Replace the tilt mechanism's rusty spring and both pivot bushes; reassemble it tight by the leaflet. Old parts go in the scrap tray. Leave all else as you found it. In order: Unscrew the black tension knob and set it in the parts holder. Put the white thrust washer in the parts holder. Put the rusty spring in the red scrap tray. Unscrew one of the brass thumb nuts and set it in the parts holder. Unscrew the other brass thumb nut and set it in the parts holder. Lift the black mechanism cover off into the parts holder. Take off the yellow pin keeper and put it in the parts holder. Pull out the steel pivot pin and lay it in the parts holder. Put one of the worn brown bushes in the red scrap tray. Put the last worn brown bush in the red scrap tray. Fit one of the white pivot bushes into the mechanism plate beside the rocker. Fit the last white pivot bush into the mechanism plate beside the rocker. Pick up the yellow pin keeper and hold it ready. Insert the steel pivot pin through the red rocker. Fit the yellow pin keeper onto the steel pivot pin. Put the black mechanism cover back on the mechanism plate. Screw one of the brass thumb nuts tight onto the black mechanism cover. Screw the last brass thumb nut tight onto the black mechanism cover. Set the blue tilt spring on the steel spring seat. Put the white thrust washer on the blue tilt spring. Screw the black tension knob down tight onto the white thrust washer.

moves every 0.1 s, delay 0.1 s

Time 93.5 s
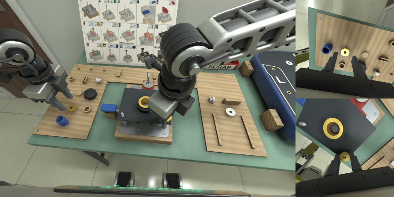C555 R514586292500600500550500586028e584515301 L429598312500600500509500600041e377527265 E502555

R500500499500443500500e499501500
R500500499500443500500
R500500499500443500500
R500500499500442500500
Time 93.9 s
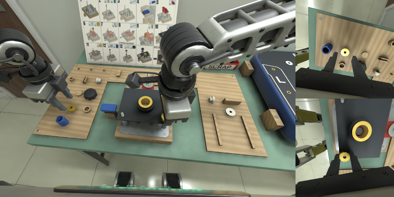C555 R514586292500600500470500595028e584516301 L429598312500600500509500600041e377527265 E502555

R500500499500442500500
R500500499500443500500e499500500
R500500499500443500500
R500500499500443500500
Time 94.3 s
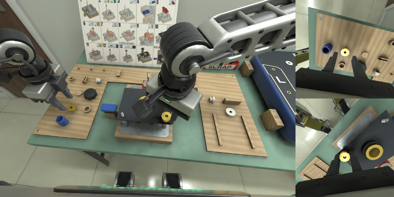C555 R514586292500600500409500541028e584517301 L429598312500600500509500600041e377527265 E502555

R500499498500443500500
R500499498500443500500
R500499498500443500500e500500500
R500499499500443500500
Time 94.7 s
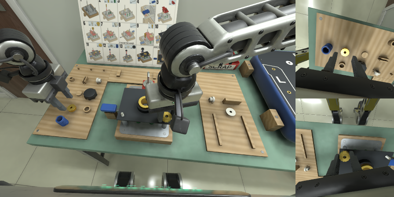C555 R514586292500600500409500460028e584518301 L429598312501600500509500600041e377527265 E502555

R500499499500443500500
R500499499500443500500
R500499499500446500500
R500499499500466500500
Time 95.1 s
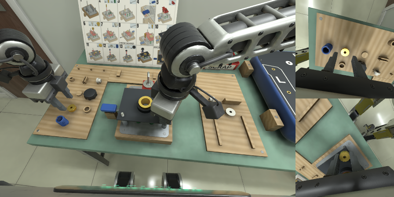C555 R514586292500600500468500405028e585520301 L429598312501600500509500600041e377527265 E502555

R500500499500487500500
hold
hold
R500500499500524500512e499496500
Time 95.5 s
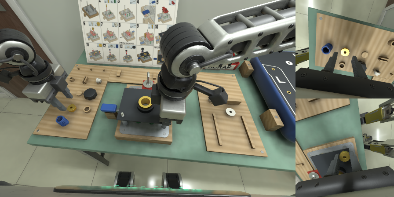C555 R514586292500600500489500401028e585520301 L429598312500600500509500600041e377527265 E502555

R500500499500547500500
R500499500500556500500
R500500500500556500500e500498500
R500500500500557500500
